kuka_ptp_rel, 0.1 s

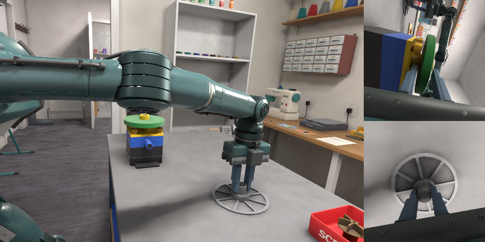R joints 93 32 -111 48 -75 78 -68, 611 -328 34, -1 0 -100, 99 -14 -1, 26. L joints 90 43 -119 85 21 62 148, 470 61 142, -15 -99 1, 1 0 100, 30. Torso joints 365. Base. Camera 203 -714 323, 48 85 -22, 88 -48 6

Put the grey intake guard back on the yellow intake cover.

R: PTP_REL {A1 0.59, A2 0.13, A3 0.06, A4 0.46, A5 -0.03, A6 0.49, A7 0.31}
R: GRIP(0.0)
L: PTP_REL {A1 0.23, A2 1.49, A3 -0.39, A4 -1.13, A5 -0.81, A6 2.48, A7 0.61}
